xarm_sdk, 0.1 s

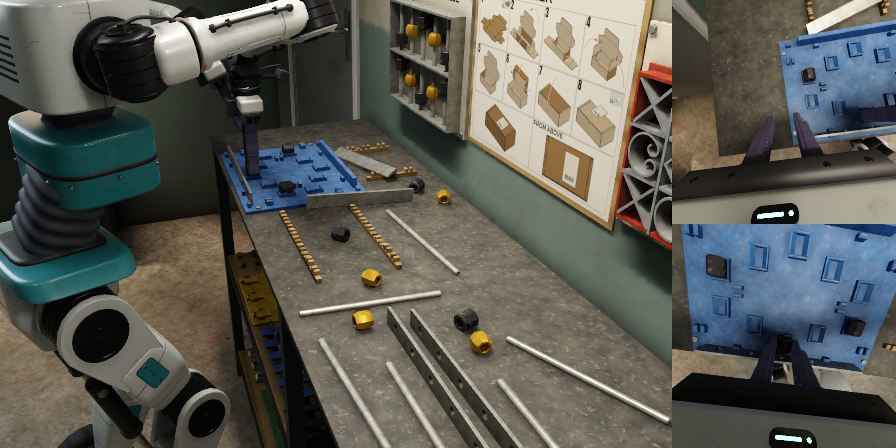R 405 12 36, 0 0 -100, -42 -91 0, 25. L 493 181 83, 34 -15 -93, -42 -91 0, 36. Base. Camera -365 -1151 552, 59 68 -43, 75 -67 -2
right.set_servo_cartesian([405.5, 11.9, 35.7, -180.0, 0.0, -24.7])
right.set_gripper_position(169)
left.set_servo_cartesian([493.2, 180.9, 83.2, -179.8, -21.8, -25.1])
left.set_gripper_position(236)
base.move(0.0, 0.0, 0.0)

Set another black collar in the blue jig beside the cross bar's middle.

right.set_servo_cartesian([405.2, 11.8, 31.0, -179.9, -0.1, -24.8])
right.set_gripper_position(3)
left.set_servo_cartesian([493.1, 180.8, 83.3, -179.8, -21.8, -25.1])
